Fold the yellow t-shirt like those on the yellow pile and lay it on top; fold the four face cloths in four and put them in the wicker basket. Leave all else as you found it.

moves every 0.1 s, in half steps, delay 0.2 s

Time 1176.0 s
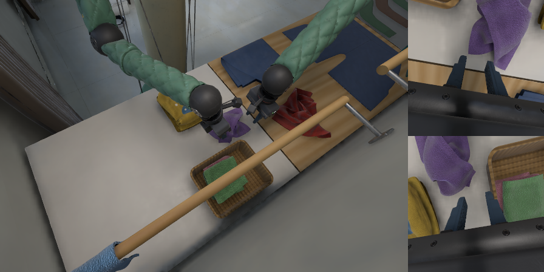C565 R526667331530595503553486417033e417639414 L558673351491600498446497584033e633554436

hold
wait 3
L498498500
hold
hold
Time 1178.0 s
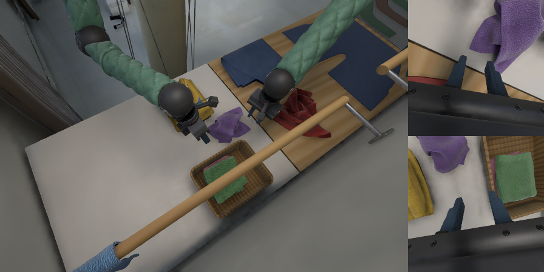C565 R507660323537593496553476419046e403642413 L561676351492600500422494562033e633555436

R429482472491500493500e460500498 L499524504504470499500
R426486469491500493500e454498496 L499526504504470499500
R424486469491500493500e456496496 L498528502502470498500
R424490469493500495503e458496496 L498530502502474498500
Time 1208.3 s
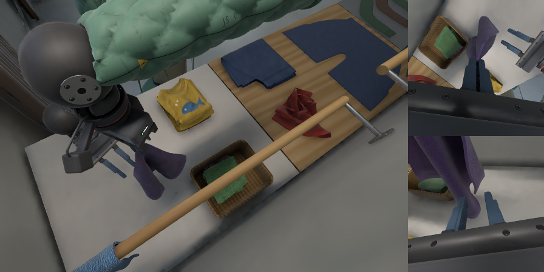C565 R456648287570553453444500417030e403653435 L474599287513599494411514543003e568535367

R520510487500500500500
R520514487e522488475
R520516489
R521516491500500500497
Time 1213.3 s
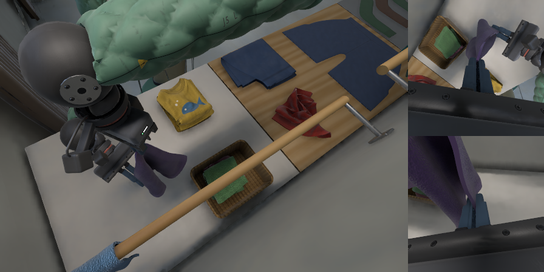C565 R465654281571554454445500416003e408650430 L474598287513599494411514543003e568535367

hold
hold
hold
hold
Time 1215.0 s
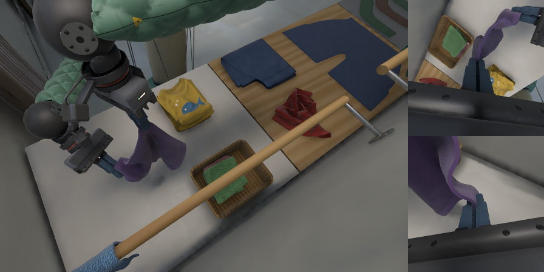C565 R449641285563566459468474409003e388648424 L474598301520597484420526555003e574532370

R464470515489484521500 L495508536495512493500e500502500
R466474515489484521500 L495512536493512493500e494498497
R465474517489484523500 L495514536493512493500e494502497
R465476517489484523500 L493518535495512493500
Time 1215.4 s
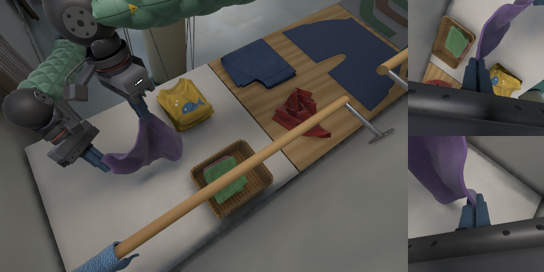C565 R442636288557572460483463409003e378646422 L473600308523595478426532559003e576531370

R465478517489484523500 L493522535495512493500
R469482518489482521500 L493524533495512493500
R467482518489482521500 L493528535493512493500
R469484518489484521500 L491530535493512493500
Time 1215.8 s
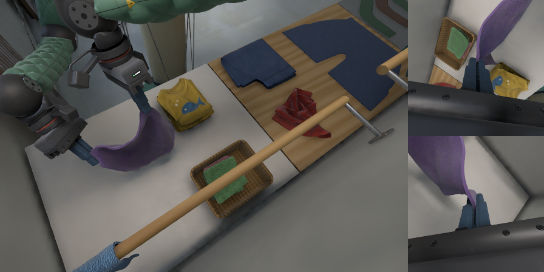C565 R436632291549577460500454411003e367644420 L472605315525593472433537564003e576533371

R471486520489484521500 L491532533495512493500
R471490520491484521500 L492532531495512493500
R475490519491486519500e471484492 L492532529495510493500
R475490517491486519500e473484494 L490534529495510493500
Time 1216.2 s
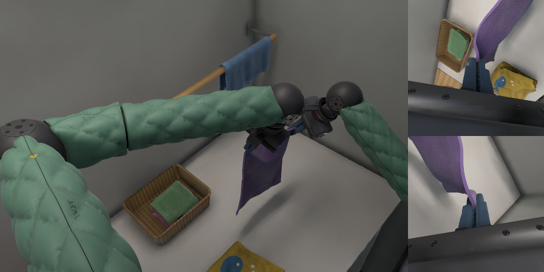C544 R551689446450581532469449581003e643701336 L515670413468590528572543445003e422594344

R525492488512486483500 L514534477504510508500
R523492487511486485500 L514534477504510506500
R521494488511488487500 L512532479504510506500
R519492487511488487500 L512530479504508506500
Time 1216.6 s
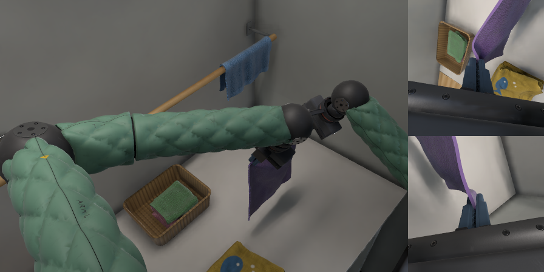C544 R557688444458584534454447571003e652698337 L519679408465588533565548441003e424597346

R517494487511490487500 L510526482502508505500e514514509
R517494489508490490500 L510524484502506505500e514512509
R512494489507492492500 L509522486503506503500e516510510
R506494494504494495500 L506512489501504503500e511512506
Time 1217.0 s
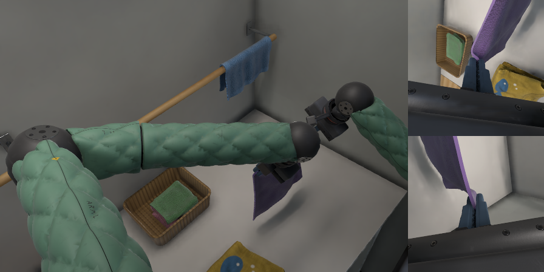C544 R560687442462585537445447565003e657696338 L521684405464586537560552439003e426600347

L502502494e507506504
R499496497501500498500
R499496497
hold
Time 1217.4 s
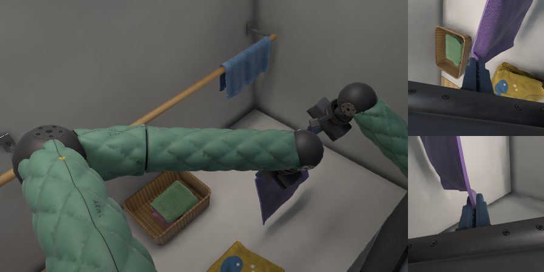C544 R561687441463585538442447562003e660695338 L522687404463585538558553438003e427601348

hold
hold
R499498497 L497498497
R497498497
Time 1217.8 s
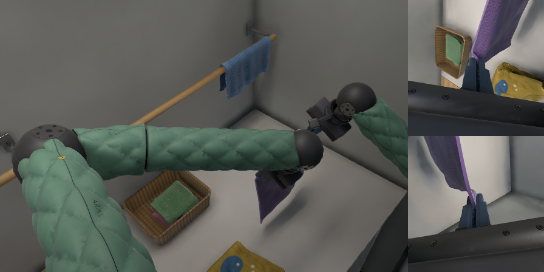C544 R561687441464585538442447562003e660695338 L522687404464585538558553438003e428601348

L497498497
hold
hold
hold
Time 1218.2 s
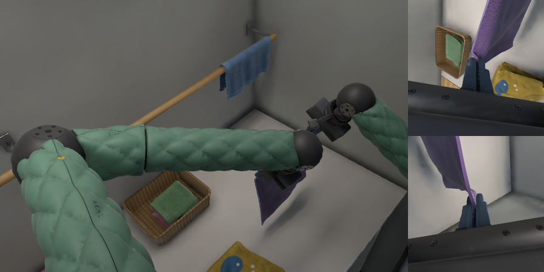C544 R561687441464585538442447562003e660695338 L521687404464585538558553438003e427601347

hold
hold
hold
hold
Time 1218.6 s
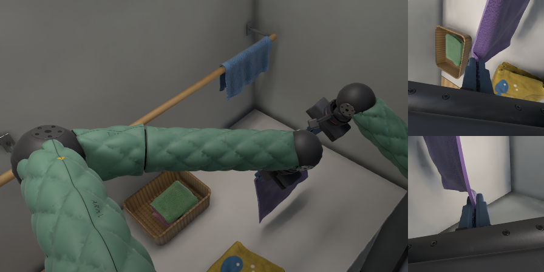C544 R561687441464585538442447562003e660695338 L522687404464585538558553438003e427601347

hold
hold
hold
hold
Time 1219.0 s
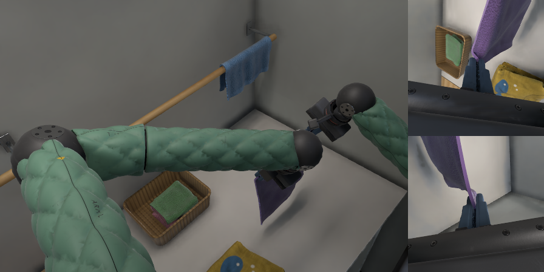C544 R561687441464585538442447562003e660695338 L522687404464585538558553438003e427601347

hold
hold
hold
hold
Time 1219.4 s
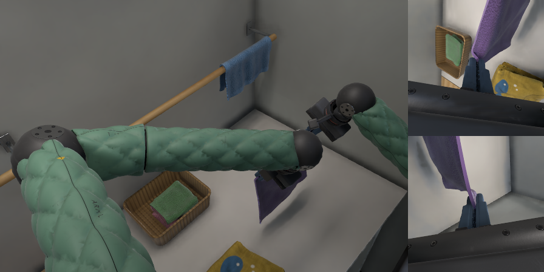C544 R561687441464585538442447562003e660695338 L522687404464585538558553438003e427601347

hold
hold
hold
hold
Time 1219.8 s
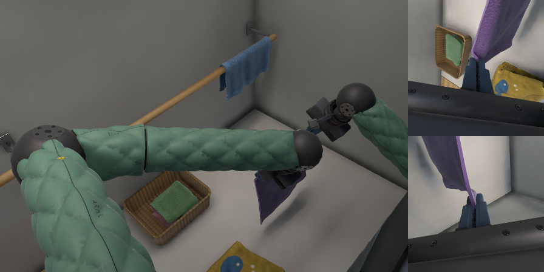C544 R561687441464585538442447562003e660695338 L522687404464585538558553438003e427601347

hold
hold
hold
hold
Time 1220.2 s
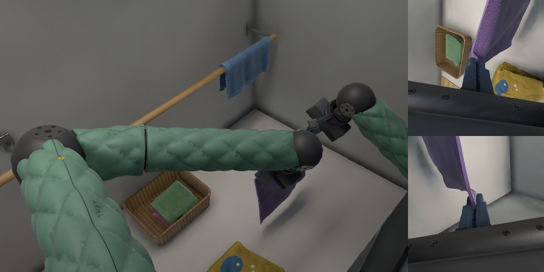C544 R561687441464585538442447562003e660695338 L522687404464585538558553438003e427601347

hold
hold
hold
hold
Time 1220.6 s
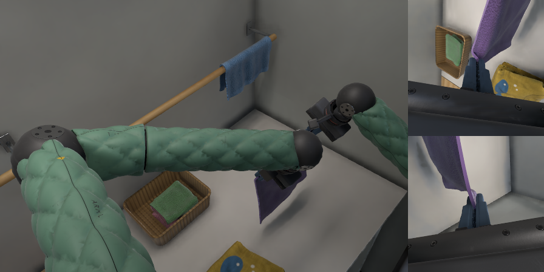C544 R561687441464585538442447562003e660695338 L522687404464585538558553438003e427601347

hold
hold
R501506498 L499500497
R502516501 L501502498
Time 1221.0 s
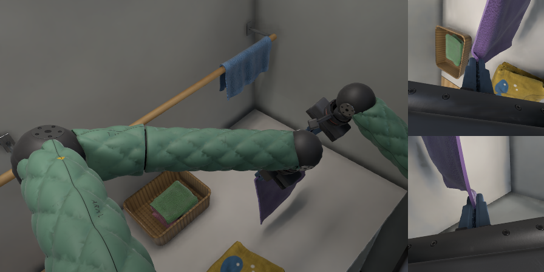C544 R561687441464585538442447562003e660695338 L522687404464585538558553438003e427601347

R505524504 L501506498
R505526504 L500506500
R505528504 L499508502498500499500
R505528504499500497500e491504497 L499508502
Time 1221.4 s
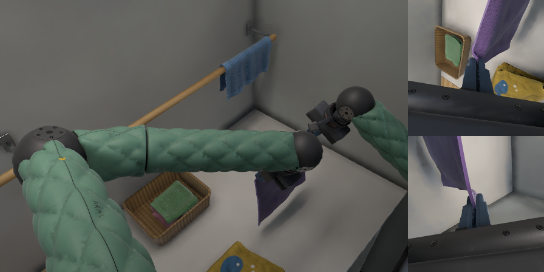C544 R562692442464585538442447562003e661696337 L522688404464585538558553438003e428602348

R505530504 L499512502499500497500
R503530503499500497500 L497514501499500497500
R502530505499500497500 L497516503497500497500
R502532507497500497500 L496518505497500497500
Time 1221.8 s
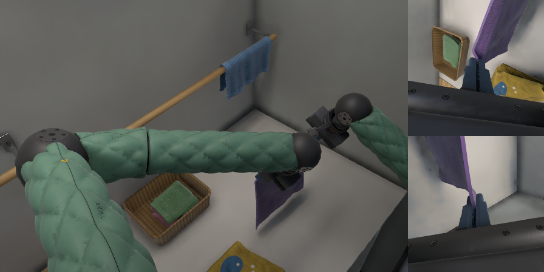C544 R563698443465586537441449562003e661697335 L522691405465586537559551438003e428603348

R496532511496498494500 L492522510495500496500
R490530516494498494500 L487526514493500496500
R484530522492500491500 L480530521492500493500
R479530525491500490500 L475532523491500490500
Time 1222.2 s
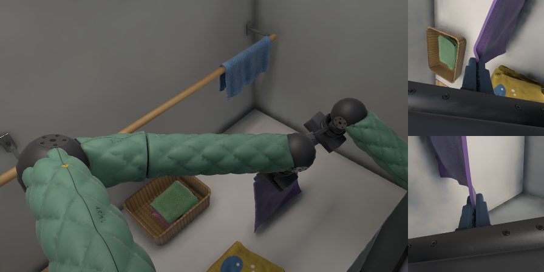C544 R562706446467588534439453564003e659697337 L521696407467588534561547436003e427606346

R476530528491500490500 L473532524491500490500
R478528528491500490500e447486539 L473532524491500490500e494514492
R479526525491500490500 L475530525491500490500
R480526523492500491500 L477528524492500493500
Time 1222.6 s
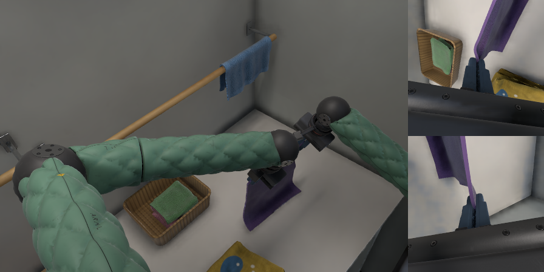C544 R558713452473592528436461567003e652694343 L516704413473592528563539433003e425609344

R480526523494500494500 L478528522492500493500
R481526525494500494500 L478528522492500493500
R481526525492500493500 L478526522494500494500
R480524523494500492500 L477526524494500494500
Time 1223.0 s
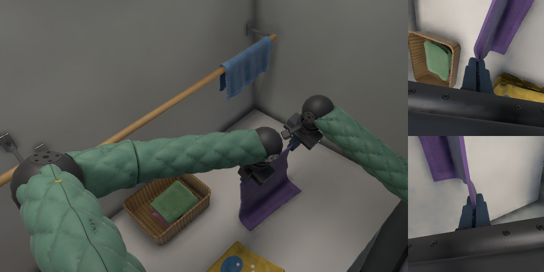C544 R553719457478595523435468569003e644692348 L511710419479595522565531431003e423612342

R482524521496500494500 L478526522494500494500
R483522519496500494500 L478526520495500496500
R483524519495500496500 L480524516497500497500e513514506
R483522518497500497500 L482522517497500497500
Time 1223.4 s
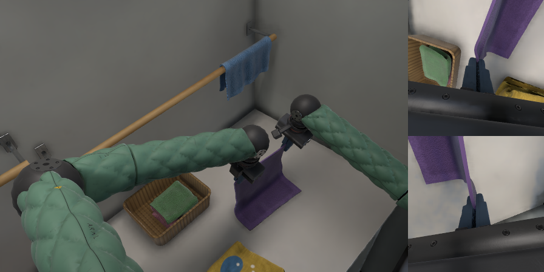C544 R550724462482596519433473570003e639690352 L507715423482597519567526430003e423615341

R485522518497500497500 L483522518497500497500
R486520516 L485522514496500499500
R487516514499500497500 L485520514496500499500
R489516513499500497500 L487516513
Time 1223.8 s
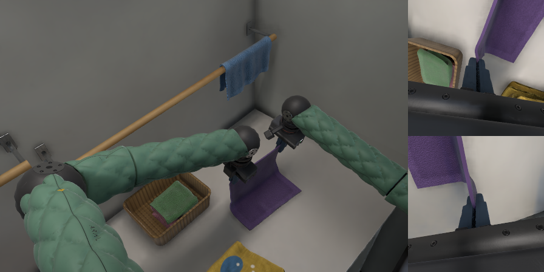C544 R545730467484597516433477570003e631687356 L503721428485597516567522429003e424617341

R490514511 L488514511
R490512509498500499500 L491512508498500499500
R496504505 L494508504
hold
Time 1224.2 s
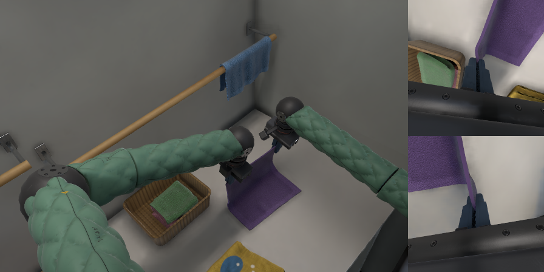C544 R543734469485598515432479571003e627685358 L500725430485598515567521429003e425619341

hold
hold
L501496496
hold
hold
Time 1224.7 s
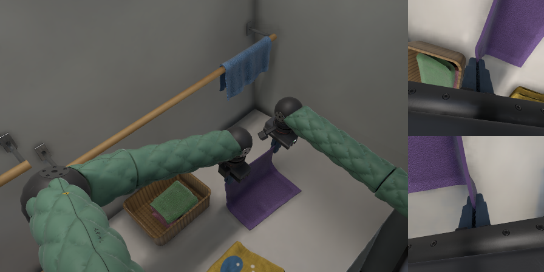C544 R542734470485598515432479571003e627685359 L500726431486598515567521429003e425620341

R504498493502500501500 L503498492502500501500
R509498486505500504500 L507500485503500503500
R513500481506500506500 L512502479504500506500
R516500478508500507500 L514502477504500506500
R514502477508500509500 L513504475504500506500
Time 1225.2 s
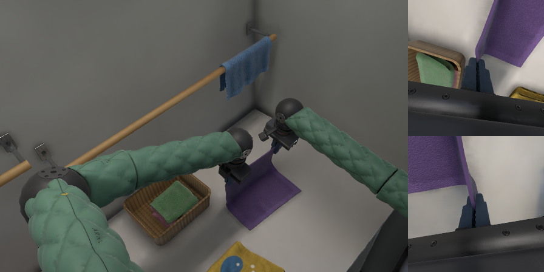C544 R543734468484597517433476570003e630687356 L501726429485597517567523429003e424620341

R517504476509500510500 L511506474506500506500
R517504474509500510500 L513508473506500506500e516508510
R518506472511500510500 L514510471506500508500
R518506472513500511500 L514512471506500508500
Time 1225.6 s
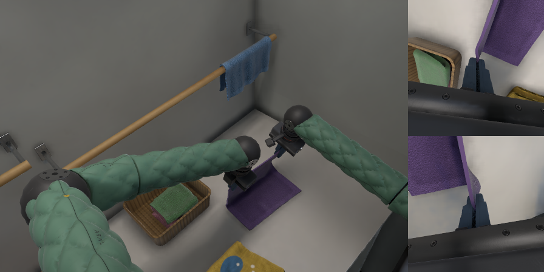C544 R546735464479595522434469569003e635691351 L503727425481596520566528430003e424621340

R518510472513500513500e520526460 L514516471508500509500
R519510470513500513500 L514518471508500509500
R519510470513500513500 L514520471508500509500
R518512472513500513500 L512524470508500509500
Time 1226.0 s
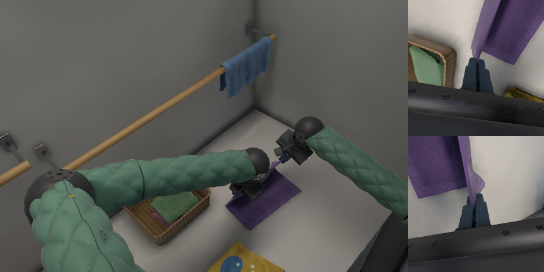C544 R549737459472591530437459566003e642697342 L506730420477594525565534432003e426622341

R517514474513500513500 L512524472508500509500
R515514474514500513500 L511526474509500510500
R515514475514500513500 L510526476509500510500
R513514479514500513500 L508528475508500509500
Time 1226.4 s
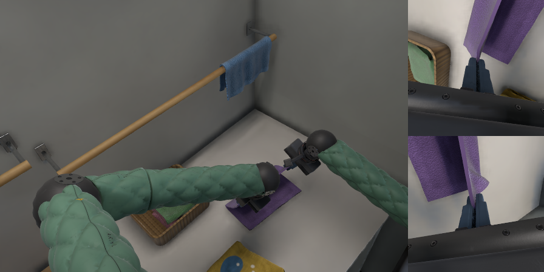C544 R552740453464586537441448562003e649702332 L509735415471591530562542434003e428626341

R513514479513500513500 L507528479508498509500e525524508
R513516481513500511500 L506530481508498509500e525522508
R511516485513502511500 L505528485506500506500e523524506
R510518484511502510500 L503528486504500506500e521522505
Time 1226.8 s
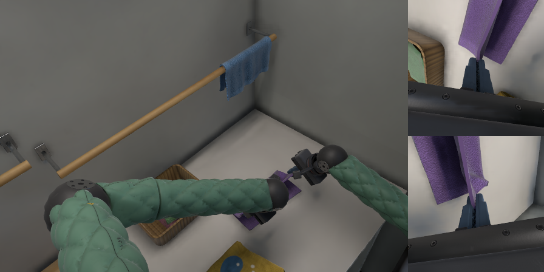C544 R555744448456578546446437556003e656706321 L511742410466587536560550437003e432631342

R510518484511500512500 L501528485504500506500
R509518486511500510500 L500526487504500506500
R508520488509500510500 L501524490
R508520490508500507500 L501522492502498505500
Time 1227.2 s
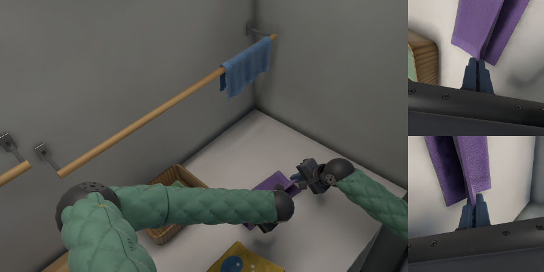C544 R557747446452571551451430552003e658708315 L512747408463584539558554439003e434634343

R507516492508500507500 L498518493
R504510493 L498512495
R503504497503500503500
hold
